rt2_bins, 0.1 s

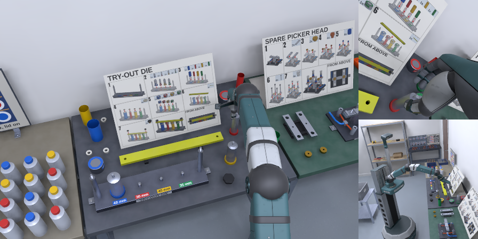R 796 192 144, 0 0 -100, 97 23 0, 37, tips 15 21 124, 21 73 125, 4 73 125. Base. Camera -101 161 1166, 61 16 -77, 24 -97 -1

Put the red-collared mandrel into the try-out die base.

0 131 124 127 128 128 127 156 128 128 128 128 128 128 128 128 128 128 128 128
